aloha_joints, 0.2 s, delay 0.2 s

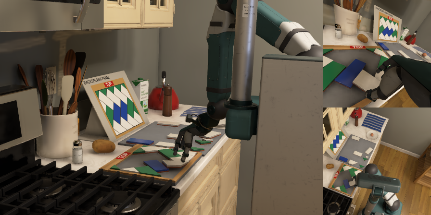R joints -63 51 130 -42 31, 244 419 59, -21 27 -94, 79 62 0, 40, tips 15 9 125, 15 84 126, 6 43 74. Torso joints 852. Base. Camera -1211 11 540, 93 31 -20, 32 -95 3
[-1.091, 0.893, 2.267, -0.740, 0.547, 0.41, 0.015, 0.009, 0.125, 0.015, 0.084, 0.126, 0.006, 0.043, 0.074, 0.852, 0.000, 0.000, 0.000]

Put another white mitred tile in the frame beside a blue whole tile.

[-1.114, 0.981, 2.221, -0.801, 0.591, 0.41, 0.015, 0.009, 0.125, 0.015, 0.084, 0.126, 0.006, 0.043, 0.074, 0.852, 0.000, 0.000, 0.000]
